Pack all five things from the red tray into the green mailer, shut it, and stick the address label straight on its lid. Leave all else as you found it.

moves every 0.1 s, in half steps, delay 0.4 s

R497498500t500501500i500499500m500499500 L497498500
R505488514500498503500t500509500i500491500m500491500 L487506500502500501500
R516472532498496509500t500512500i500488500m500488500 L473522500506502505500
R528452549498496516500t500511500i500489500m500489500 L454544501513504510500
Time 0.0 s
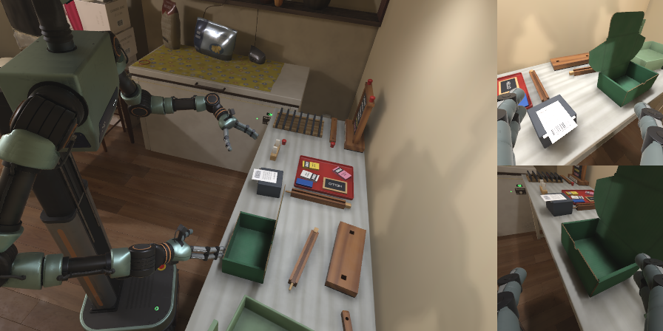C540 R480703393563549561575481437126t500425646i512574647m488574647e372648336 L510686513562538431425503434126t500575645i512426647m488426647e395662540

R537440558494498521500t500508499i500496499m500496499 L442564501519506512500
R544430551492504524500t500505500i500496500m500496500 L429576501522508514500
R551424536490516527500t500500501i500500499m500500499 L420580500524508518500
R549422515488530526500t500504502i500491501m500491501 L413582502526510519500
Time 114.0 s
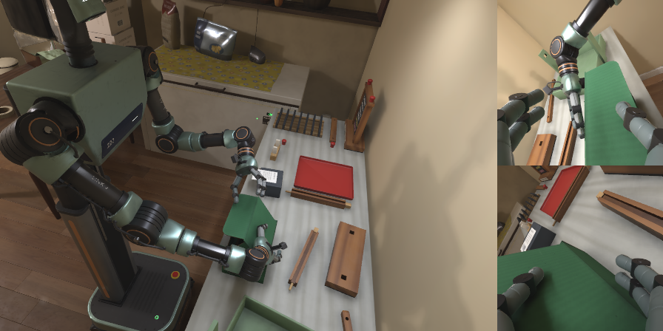C540 R538717407534556575542563434086t500447645i512551647m488551647e443658375 L515681426507539408425563521086t500552646i512449646m488449647e434676497

L514534495
R494498501t500499500 L519528494
R494498501500498497500 L522524494
Rt500498499 L525522494
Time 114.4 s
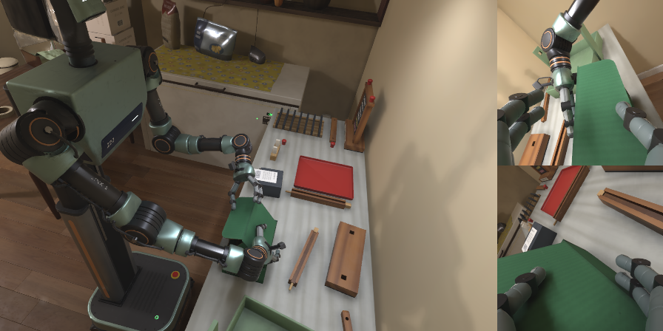C540 R537717407534555576541564435084t500450646i512551647m488551647e442659376 L513690426507539408425563521086t500552646i512449646m488449647e432677496

R494498501498498496500 L525520494t500498499
R493500502496496495500 L523518492
R492500504495496494500t500497499 L516518495
R490502503492494491500 L503522500t500497500
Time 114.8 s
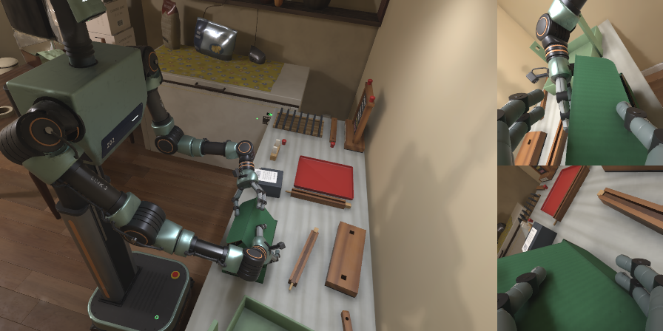C540 R537717407534555576541564435084t500450646i512551647m488551647e442660376 L517697425507539408425563521087t500553646i512449646m488449647e435676495

R488504503491492488500t500497500 L493524502t500497501
R486504505490490487500t500497500 L489524504
R486504505488490486500 L488524503t500497501
R488504503488492486500 L488522503t500496501
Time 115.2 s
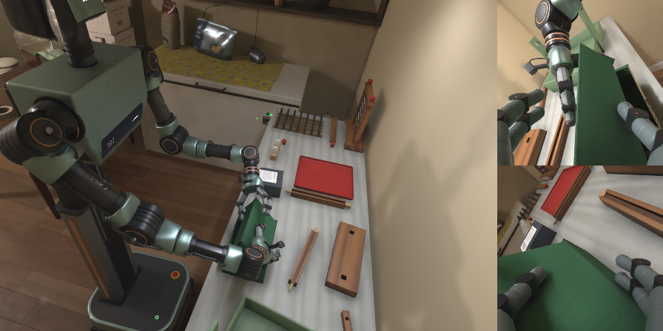C540 R537717407535556575544561434084t500449645i512551647m488551647e441660376 L522701423507539408425562521088t500554645i512449646m488449647e440675494

R488506503488492486500 L488522503
R488506503488492486500 L488524503
R488508503488492486500t500496500 L489522502t500496500
R488508503488492486500 L489514502
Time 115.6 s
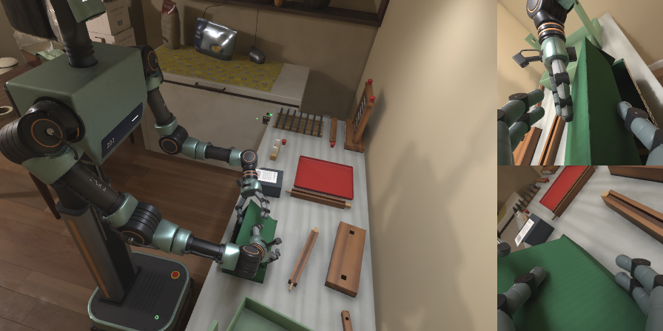C540 R535718408536558573552552433085t500449645i512551647m488551647e438663378 L520707424507539408425563521087t500553645i512449646m488449647e439675494

R488508503487494488500 L488508503
R488510503487494488500 L485504504
R489508504488494489500 L488502503
hold
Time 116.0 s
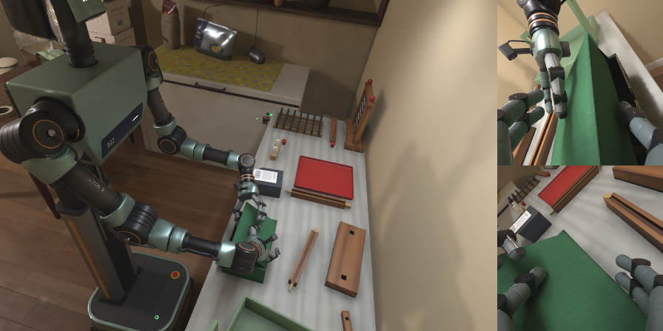C540 R534719408539560570560542431085t500448645i512551647m488551647e435665380 L518712424507539408425563521086t500552646i512449646m488449647e437675495

L498496499
R494506501498498499500t500497500
hold
L500496500
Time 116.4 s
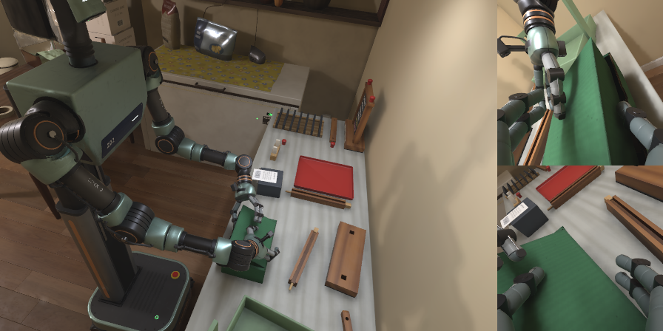C540 R533719409541562567565531431086t500448645i512551647m488551647e432667382 L516714425507539408425563521086t500552646i512449646m488449647e435676495

R497498500500500500500
hold
Rt500498500
Lt500496500
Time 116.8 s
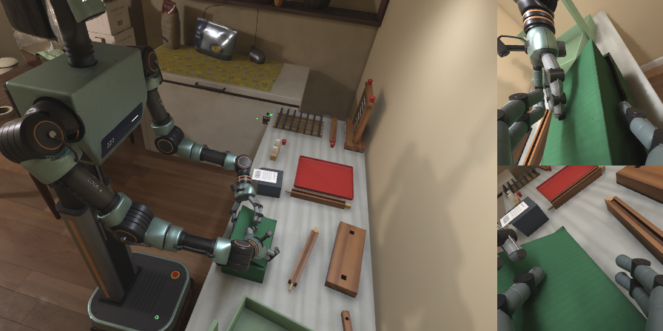C540 R533720409542562567565531431086t500447645i512551647m488551647e432667382 L515714425507539408425563521087t500553645i512449646m488449647e435676495

R497498500500500500500t500499500
Rt500499500
Rt500500501
Rt500501500
Rt500499500i500502500m500502500 L499496502t500498500i500504500m500503500
L490482510t500499500i500513500m500512500
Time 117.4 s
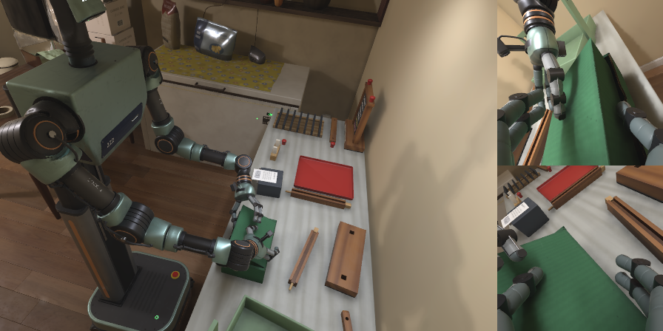C540 R533719409541561567565532431087t500446646i512551647m488551647e432667382 L515714425507539408425563521086t500552645i512449646m488449647e435676495

R500500500498498499500 L480468523t500500501m500512500
R498504503493490490500 L482454547t500499500i500513500m500512500
R495510506488484479500 L491446568i500512500m500512500
R493512510488480476500t500501500 L502448587506496499500i500512500m500512500
R494508508488476476500 L508460596511490498500i500512500m500512500
R494506508490474477500 L512476604521482496500t500495500i500501500m500502500
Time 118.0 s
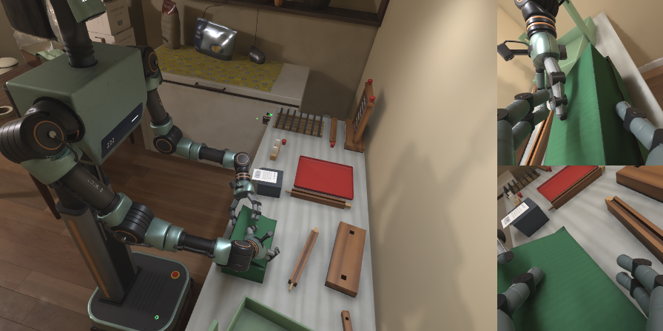C540 R533719409541561567565532431090t500445646i512552647m488552647e432667381 L514711427507539408425563521077t500552645i512458646m488457647e432677497

R494510508490474477500 L510494603529474494500t500482499i500507498m500508498
R494510508491476478500 L510504603536468495500t500492500i500504500m500505500
R494508508491478478500 L512510604539466495500t500488500
R495504504494488485500 L511512601538466493500t500488500
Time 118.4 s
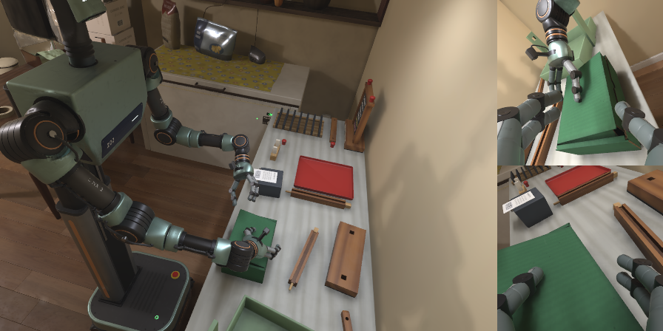C540 R533721410541560569578516439089t500447646i512552647m488552647e432667382 L514701445511543410425562521063t500551645i512471646m488470647e430676513

R496500502 L511512601540464493500
R496486499 L512512600540464493500t500488500
R496464495 L514512598539466495500t500490497i500509497m500510497
R494440481499500492500 L512514600539466495500t500499500i500500501m500501500
